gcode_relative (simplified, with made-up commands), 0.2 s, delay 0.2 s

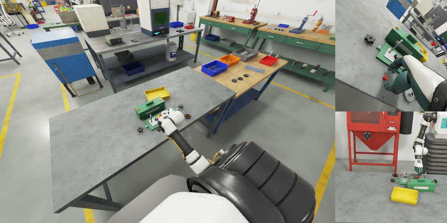R 444 -293 39, 0 0 -100, 100 2 0, 35, tips 15 22 124, 24 72 126, 6 72 125, -10 40 66, -22 39 60. Base. Head -36 47. Camera 55 -50 709, 55 -39 -74, -58 -81 0

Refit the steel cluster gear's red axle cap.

G91 G1 X-0.6 Y0.6 Z-11.1 A0.0 B0.0 C0.0 S25.4
